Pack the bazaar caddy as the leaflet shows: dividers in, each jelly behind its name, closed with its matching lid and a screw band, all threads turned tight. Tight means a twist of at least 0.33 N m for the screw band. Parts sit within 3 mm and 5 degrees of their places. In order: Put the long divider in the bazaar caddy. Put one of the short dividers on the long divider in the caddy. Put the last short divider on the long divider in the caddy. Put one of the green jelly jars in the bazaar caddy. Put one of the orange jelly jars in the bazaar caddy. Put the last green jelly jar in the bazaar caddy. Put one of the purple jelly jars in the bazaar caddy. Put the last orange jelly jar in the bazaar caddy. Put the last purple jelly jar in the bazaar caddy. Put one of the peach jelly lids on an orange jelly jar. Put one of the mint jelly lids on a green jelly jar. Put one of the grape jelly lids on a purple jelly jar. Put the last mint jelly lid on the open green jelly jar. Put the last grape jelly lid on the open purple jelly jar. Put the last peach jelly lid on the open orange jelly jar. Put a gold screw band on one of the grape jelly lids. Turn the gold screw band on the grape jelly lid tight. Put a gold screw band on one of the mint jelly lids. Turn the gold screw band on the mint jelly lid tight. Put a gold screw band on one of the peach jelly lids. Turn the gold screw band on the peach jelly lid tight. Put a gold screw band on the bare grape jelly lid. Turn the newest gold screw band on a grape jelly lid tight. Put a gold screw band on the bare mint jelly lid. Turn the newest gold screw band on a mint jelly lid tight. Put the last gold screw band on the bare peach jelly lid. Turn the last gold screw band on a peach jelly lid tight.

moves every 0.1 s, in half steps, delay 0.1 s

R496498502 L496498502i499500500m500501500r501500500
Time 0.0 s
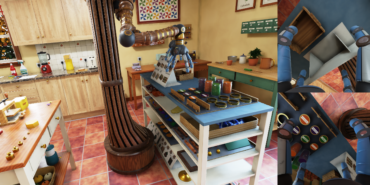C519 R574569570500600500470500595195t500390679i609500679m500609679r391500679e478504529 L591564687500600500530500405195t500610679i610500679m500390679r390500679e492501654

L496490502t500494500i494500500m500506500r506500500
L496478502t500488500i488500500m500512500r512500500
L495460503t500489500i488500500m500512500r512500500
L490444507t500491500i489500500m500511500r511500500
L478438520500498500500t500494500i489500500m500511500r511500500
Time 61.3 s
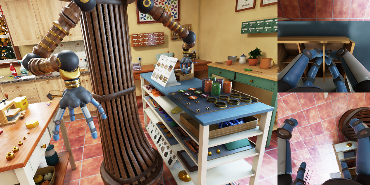C519 R428589407500600500574500568195t500390679i609500679m500609679r391500679e350525476 L624612708500600501586500448007t500514678i513499679m500487678r486501678e603515610

L496502502t502493496
L493502499t502492495
L492502497t502492495
L497502495t502492496
L501502497t502492496
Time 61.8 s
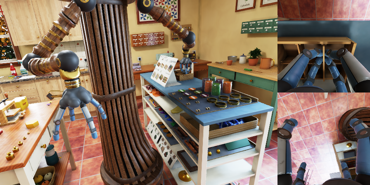C519 R428589407500600500574500568195t500390679i609500679m500609679r391500679e350525476 L623613708500600501586500448007t500514678i513499679m500487678r486501678e602515610

L503502501t502492496
L501506502t502492495
L496510502t502492495
L496512502t502492495
L496512502t502492496
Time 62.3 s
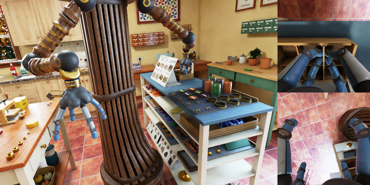C519 R428589407500600500574500568195t500390679i609500679m500609679r391500679e350525476 L624615708500600501586501448007t500514678i513499679m500487678r486500678e602516610

L496508502t502492496
L496504500t502492496
L497502499t502492496
Lt502492496
Lt502492495
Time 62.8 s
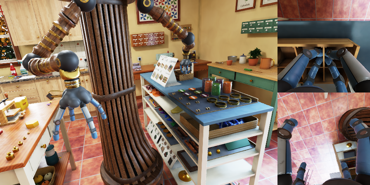C519 R428589407500600500574500568195t500390679i609500679m500609679r391500679e350525476 L624617708500600501586500448007t500514678i513499679m500487678r486500678e601516611

Lt502492495
Lt501494497i491504495m496508496r507496497
Lt500498499i497502498m499503498r502498499
Lt500501500i501500500m500499500r499500500
Lt500501500i501500500m500499500r498500500
L496502502t500502500i502501500m499498500r498500500
Lt500503500i502501500m499498500r497499500
Lt500504500i504501500m499496500r495499500
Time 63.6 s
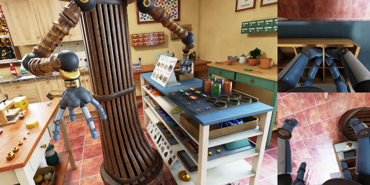C519 R428589407500600500574500568195t500390679i609500679m500609679r391500679e350525476 L624618708500600501586500448012t500516678i515498679m501485679r484501678e601516611

Lt500504500
Lt500502500r497500500
Li501500500
Lt500499500r497500501
hold
Lm500498500r497499501
L497498499
Lr497499502
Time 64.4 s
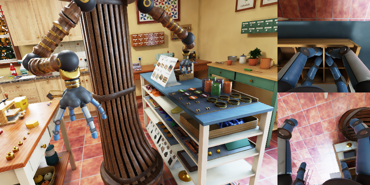C519 R428589407500600500574500568195t500390679i609500679m500609679r391500679e350525476 L624618708500600501586501448018t500519678i518499679m500482678r481501677e601516611

hold
L496498500
L496496500t500503500i504500500m499495501r494499501
L496484500t500509501i510501500m499489501r487498501
L497466499t500514500i516501500m499481500r480498500e516484492
L499444489t500517500i519501500m500480500r477499500
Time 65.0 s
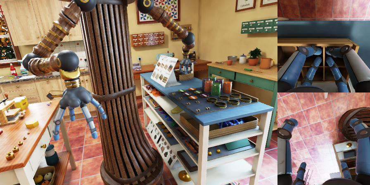C519 R428589407500600500574500568195t500390679i609500679m500609679r391500679e350525476 L623615708500600501586501448031t500525679i524500679m500474679r473500679e601516611

L503428474t500518500i519500500m500483500r483501500
L505434446t500514500i515500500m500488500
L507450419498500501500
L511466395m500497500
L513478380e504498385
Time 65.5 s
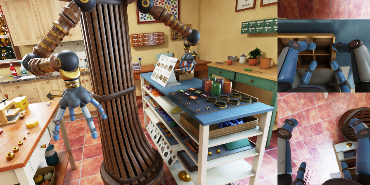C519 R428589407500600500574500568195t500390679i609500679m500609679r391500679e350525476 L625600694501600501586500448074t500547679i546500679m500453678r453500679e606513595

L512484374e496494382
L513484376e487494384
L511484377e482490386
L511486377e477486389
L513486376e471482392
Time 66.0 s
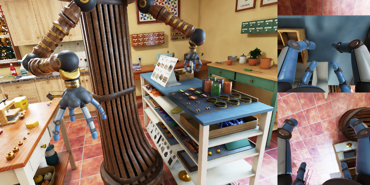C519 R428589407500600500574500568195t500390679i609500679m500609679r391500679e350525476 L629595659501600501586500448074t500547679i547500679m500453678r453500679e604512562

L513484376e468480393
L513484376e463478398
L513484376e460472401
L515484377
L513486378
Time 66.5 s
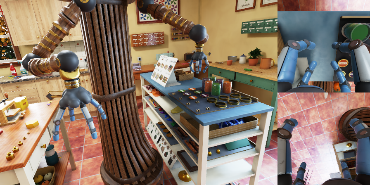C519 R428589407500600500574500568195t500390679i609500679m500609679r391500679e350525476 L632591625501600501586500448074t500547679i547500679m500453678r453500679e594506533

L512486378
L513484378
L512484378
L513486378e446458431
L514486379
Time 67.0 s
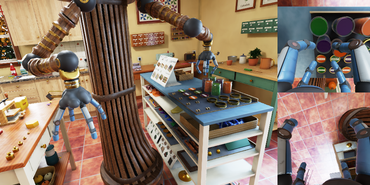C519 R427589407500600500574500568195t500390679i609500679m500609679r391500679e350525476 L636587590500600501586500448074t500547679i547500679m500453678r453500679e578497509

L513486382
L512488385
L512492394
L509506418
L506518444
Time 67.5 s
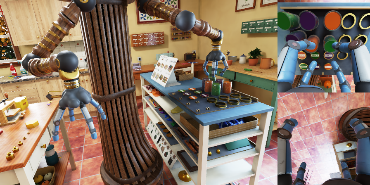C519 R427590407500600500574500568195t500390679i609500679m500609679r391500679e350525476 L639584558500600501586500448074t500547679i547500679m500453678r453500679e563488495

L505522473
L502520495
hold
hold
hold
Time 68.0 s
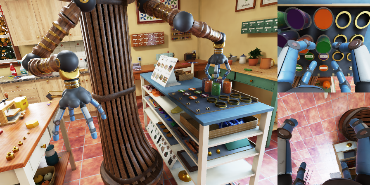C519 R427589407500600500574500568195t500390679i609500679m500609679r391500679e350525476 L640589553500600500586500448074t500547679i547500679m500453678r453500679e560489493

L501500502
L501502502
L503510505
L504522507
L504540507e507514510
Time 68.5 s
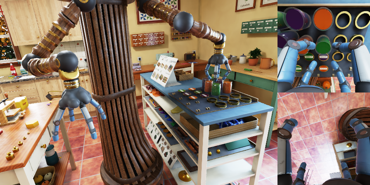C519 R427590407500600500574500568195t500390679i609500679m500609679r391500679e350525476 L640590553500600500585500448074t500547679i547500679m500453678r453500679e560489494

L503552505
L502554504
L499548503
L499534503
L499518503
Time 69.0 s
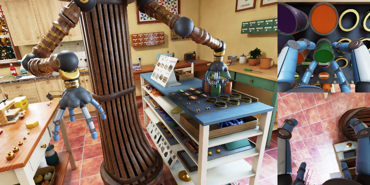C519 R427589407500600500574500568195t500390679i609500679m500609679r391500679e350525476 L640603553499600500585501448074t500547679i547500679m500453678r453500679e561495497

L499508503
hold
hold
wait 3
L501500506
hold
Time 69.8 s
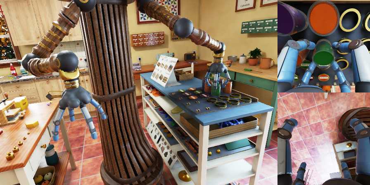C519 R427590407500600500574500568195t500390679i609500679m500609679r391500679e350525476 L641605553500600500585500448074t500547679i547500679m500453678r453500679e561497498

hold
hold
Lt500495500i495500500m500505500r505500500
Lt500490500i490500500m500510500
Lt500496500i495500500m500505500r505500500
Lt500501500i495500500m500504500r505500500
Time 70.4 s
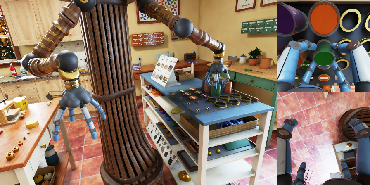C519 R427590407500600500574500568195t500390679i609500679m500609679r391500679e350525476 L641605553500600500585500448065t500542679i542500679m500458679r456500679e562497498

Lt500495498i494500498m500506498r506500498
Lt500486496i483500494m500517494r517500494
Lt500479492i473500488m500526488r527500488
Lt500478490i471500486m500529486r529500486
Lt500479491r529500487
Li472501487
hold
Lr528501487
hold
L502490504
L502474504
L500446504
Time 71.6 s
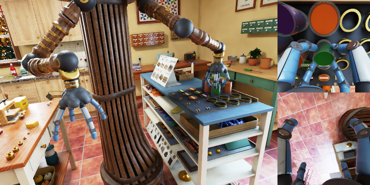C519 R427590407500600500574500568195t500390679i609500679m500609679r391500679e350525476 L641605553500600500585500448061t500541679i540500678m500460678r459500678e562497498

L498414510
L497396521e509450482
L495396540e519452489
L493416563e530468501
L490446589e543490519
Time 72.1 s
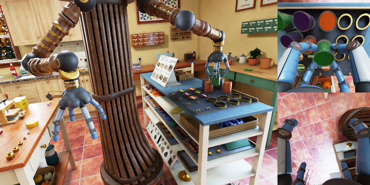C519 R427590406500600500574500568195t500390679i609500679m500609679r391500679e350525477 L640583558501600500585500448061t500541679i540500678m500460678r459500678e563486494

L490472612e555508535
L489488623e561520548
L486496630e565524555
L484498630e567526563
L483498629e566528570
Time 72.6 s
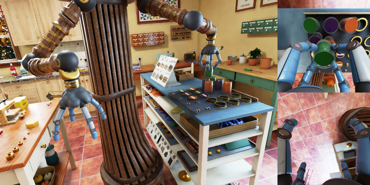C519 R428589407500600500574500568195t500390679i609500679m500609679r391500679e350525477 L637575587500600500585500448061t500541679i540500678m500460678r459500678e578489504

L485498628e564526576
L485500628e560526582
L485502628e558524587
L483504629e555524593
L483504629e550522598
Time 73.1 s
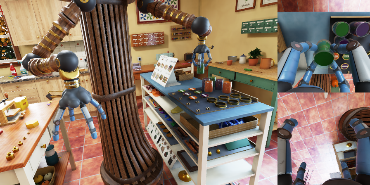C519 R427589407500600500574500568195t500390679i609500679m500609679r391500679e350525476 L633576622499600500585500448061t500541679i540500678m500460678r459500678e596496527

L485504628e545520601
L484504626e540518605
L482504627e535514608
L482504627e530510610
L484504626e523506611
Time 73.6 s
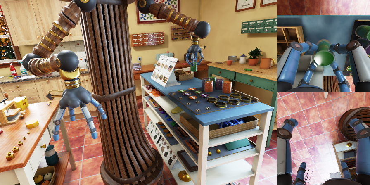C519 R428589407500600500574500568195t500390679i609500679m500609679r391500679e350525476 L629578658499600499585500448061t500541679i540500678m500460678r459500678e609501557

L484502626e518504614
L484502626e512500615
L484504626e506496617
L485504623e499494616
L483504620e493492613
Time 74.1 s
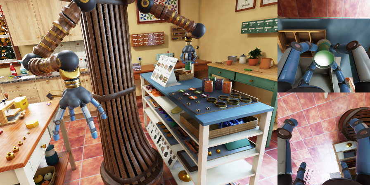C519 R428589407500600500574500568195t500390679i609500679m500609679r391500679e350525476 L625581693499600499585500448061t500541679i540500678m500460678r459500678e614502591

L485510601e488494597
L490520574e484500572
L495522545e487504542
L498518519m499528487r528502487
L501510502
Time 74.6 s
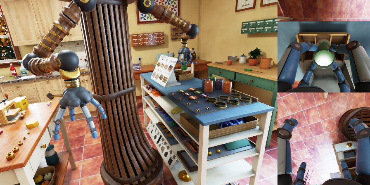C519 R428589407500600500574500568195t500390679i609500679m500609679r391500679e350525476 L622586718499600499585500448061t500541679i540500678m500460678r459500678e610501616

hold
hold
hold
hold
hold
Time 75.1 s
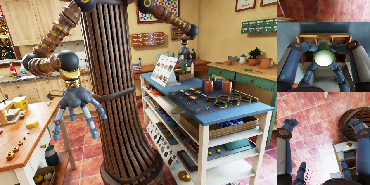C519 R428589407500600500574500568195t500390679i609500679m500609679r391500679e350525476 L622588718500600500585500448061t500541679i540500678m500460678r458500678e609502616

hold
L496494495
hold
hold
hold
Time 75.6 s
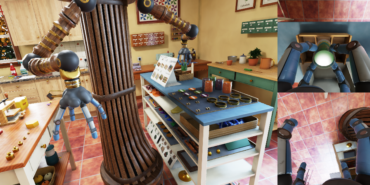C519 R428589407500600500574500568195t500390679i609500679m500609679r391500679e350525476 L622588717500600500586500448061t500541679i540500678m500460678r458500678e610502615

L495502503
L495512503
L496528502
L498540501i472502487
L497546499
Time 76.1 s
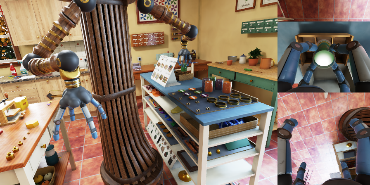C519 R428589407500600500574500568195t500390679i609500679m500609679r391500679e350525476 L622592718500600500586500448061t500541679i540500678m500460678r458500678e608504616

L496546500
L496536500
L497524499e495504504
L497514499
L497506499
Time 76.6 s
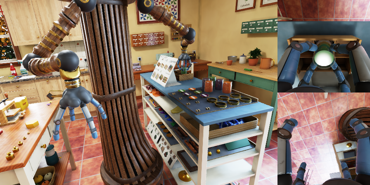C519 R428589407500600500574500568195t500390679i609500679m500609679r391500679e350525476 L622604718499600500586500448061t500541679i540500678m500460678r458500678e605508619

L497502499
hold
hold
Lt500489496i485501494m500515494r515501494
Lt500499500i499500500m500501500r501500500
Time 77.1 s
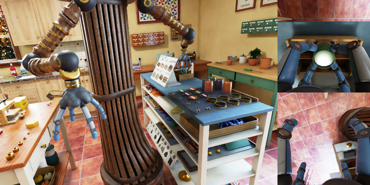C519 R428589407500600500574500568195t500390679i609500679m500609679r391500679e350525476 L622605718500600500586500448062t500541679i540500678m500459678r458500679e605508619

Lt500501500i501500500m500499500r499500500
Lt500502500i501500500m500499500r499500500
Lt500502500i502500500m500499500r499500500
Lt500502500i502500500m500498500r498500500
Lt500503500i503500500m500497500r497500500
hold
Li502500500r499500500
Li502501500
hold
hold
Lm500499500
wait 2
L496484502t500501500i501500500
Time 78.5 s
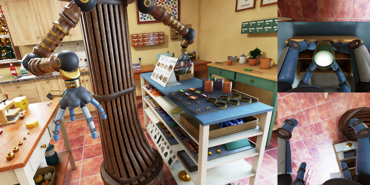C519 R428589407500600500574500568195t500390679i609500679m500609679r391500679e350525476 L622605718500600500585500448073t500546679i546500679m500453679r453500679e605508619

L497466499
L500448487
L504440471500498500500r499500500
L513446445
L520460419e525490419
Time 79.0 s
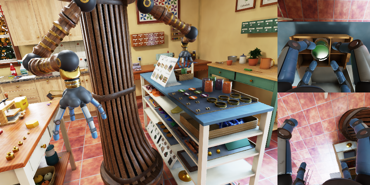C519 R428589407500600500574500568195t500390679i609500679m500609679r391500679e350525476 L623594713500600501586500449074t500547679i547500679m500453679r453500679e608506613

L524478399e519494402
L528488388e510500393
L529492383e503502392
L529494383e498500392
L528494384e493496394
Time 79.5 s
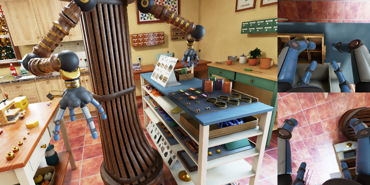C519 R428589407500600500574500568195t500390679i609500679m500609679r391500679e350525476 L631589684500600501586500449074t500547679i547500679m500453679r452500679e612505586

L528494384e490492398
L530492385
L532494384
L532494384498502501500
L530494385e474480410
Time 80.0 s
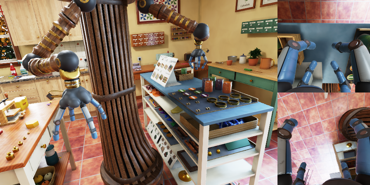C519 R428589407500600500574500568195t500390679i609500679m500609679r391500679e350525476 L640588652500600501586500449074t500547679i547500679m500453679r452500679e607503556

L529492386
L529492386
L529492386
L530492385
L531494387e467474432
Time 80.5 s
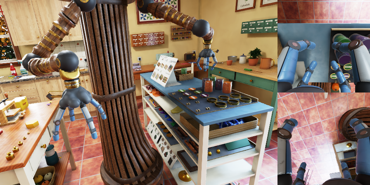C519 R428589407500600500574500568195t500390679i609500679m500609679r391500679e350525476 L648586619500600501586500448074t500547679i547500679m500453679r452500679e598499532

L531494387e466472436
L531494387e465474442
L531492387e465476446
L531492387e465478451
L529494388e465480457
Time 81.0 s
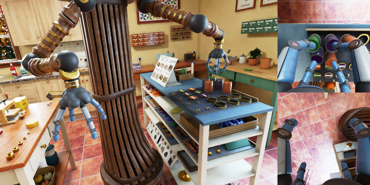C519 R427590407500600500574500568195t500390679i609500679m500609679r391500679e350525476 L657584587500600501586500448074t500547679i547500679m500453679r452500679e588492515

L529498392e469482464
L528502402e475486472
L521512425
L512520452
L506522479
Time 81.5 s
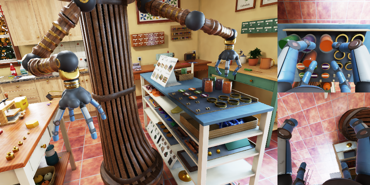C519 R427590406500600500574500568195t500390679i609500679m500609679r391500679e350525476 L664585560500600501586501448074t500547679i547500679m500453679r452500679e580488506

L502520495
hold
hold
hold
L501500502
L502502504
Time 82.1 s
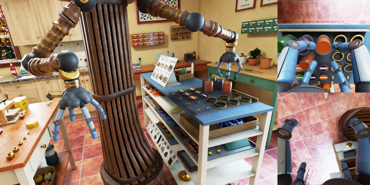C519 R427589407500600500574500568195t500390679i609500679m500609679r391500679e350525477 L664589558500600500586500448074t500547679i547500679m500453679r452500679e579490506

L501510506
L501520506
L503538505
L503554505
L501556506
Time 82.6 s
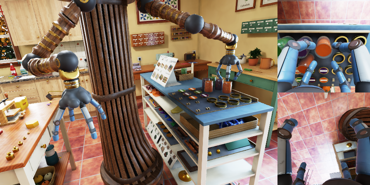C519 R427590407500600500574500568195t500390679i609500679m500609679r391500679e350525477 L665595559500600500586500448074t500547679i547500679m500453679r452500679e580493508

L500548504e505518515
L499532503
L500516500
L499508503
hold
